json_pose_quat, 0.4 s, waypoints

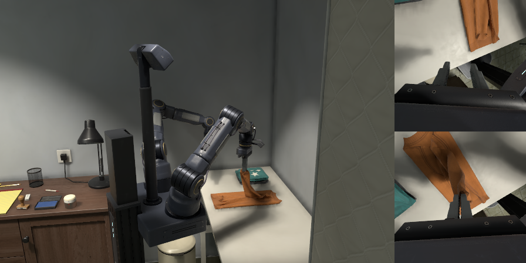R 509 48 950, -7 -6 -100, -76 -64 9, 3. L 443 286 931, -11 -39 -91, -61 -70 37, 42. Base. Camera -498 -1456 1702, 42 86 -29, 90 -44 -3
{"right": {"position": [0.509, 0.048, 0.950], "rotation": [0.042, 0.907, -0.419, -0.020], "gripper": 0.003}, "left": {"position": [0.443, 0.286, 0.931], "rotation": [0.207, 0.922, -0.327, 0.015], "gripper": 0.042}, "base": [0.000, 0.000, 0.000]}

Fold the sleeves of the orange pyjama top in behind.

{"right": {"position": [0.486, 0.063, 0.942], "rotation": [0.017, 0.875, -0.484, -0.005], "gripper": 0.006}, "left": {"position": [0.443, 0.289, 0.931], "rotation": [0.204, 0.916, -0.344, 0.019]}}
